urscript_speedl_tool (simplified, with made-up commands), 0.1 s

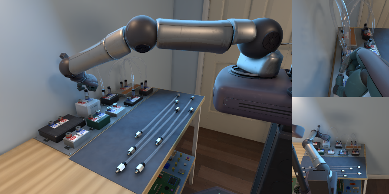R -322 323 851, -43 81 41, 69 0 72, 3, tips 18 33 106, 18 57 108, 6 43 74, -10 40 66, -21 39 59. Base. Camera 451, -1 40 91, 100 3 0

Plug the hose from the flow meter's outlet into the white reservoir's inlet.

speedl(in_tool([0.004, -0.002, 0.017, 0.00, 0.00, 0.00]), a=5)
rq_move(255)
set_thumb([0.000, 0.010, 0.000])
set_index([0.001, -0.017, -0.004])
set_middle([0.000, 0.000, 0.000])
set_ring([0.000, 0.000, 0.000])
set_little([0.000, 0.000, 0.000])
set_base([0.000, 0.000, 0.00])
